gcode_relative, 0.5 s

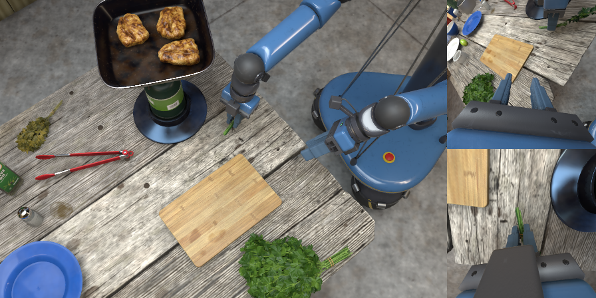R 688 9 44, 22 6 -97, 54 -84 7, 12. L 561 210 145, 72 -18 -67, -64 -56 -53, 40. Camera 901 570 1203, -12 -39 -91, -93 37 -4

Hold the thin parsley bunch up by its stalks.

T1 G91 G1 X-11.9 Y42.2 Z20.9 A6.8 B5.2 C-26.3 S9.8
T2 G91 G1 X0.6 Y-1.2 Z2.8 A0.0 B0.0 C-0.2 S40.3
